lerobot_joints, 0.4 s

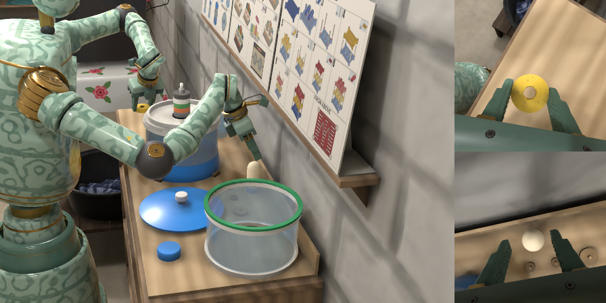R joints 73 33 -49 93 87 -116 -100, 639 -220 139, 43 1 -90, 0 -100 -1, 56. L joints 111 43 -110 128 137 -127 56, 373 248 109, -12 43 -89, 96 28 0, 48. Torso joints 241. Base. Camera 222 -1633 848, 21 87 -44, 97 -23 2
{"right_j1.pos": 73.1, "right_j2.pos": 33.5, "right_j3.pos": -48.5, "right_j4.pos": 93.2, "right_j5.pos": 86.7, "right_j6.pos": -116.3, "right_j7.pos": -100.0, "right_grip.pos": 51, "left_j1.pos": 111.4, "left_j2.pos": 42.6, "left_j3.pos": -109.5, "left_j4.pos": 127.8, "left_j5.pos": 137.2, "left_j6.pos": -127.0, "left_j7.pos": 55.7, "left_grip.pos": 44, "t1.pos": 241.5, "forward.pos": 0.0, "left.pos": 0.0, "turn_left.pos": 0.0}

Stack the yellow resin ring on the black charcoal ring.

{"right_j1.pos": 72.9, "right_j2.pos": 33.5, "right_j3.pos": -48.5, "right_j4.pos": 93.2, "right_j5.pos": 86.6, "right_j6.pos": -116.1, "right_j7.pos": -100.1, "right_grip.pos": 51, "left_j1.pos": 115.2, "left_j2.pos": 33.6, "left_j3.pos": -104.7, "left_j4.pos": 128.1, "left_j5.pos": 142.0, "left_j6.pos": -130.1, "left_j7.pos": 48.5, "left_grip.pos": 35, "t1.pos": 242.1, "forward.pos": 0.1, "left.pos": 0.1, "turn_left.pos": 0.0}
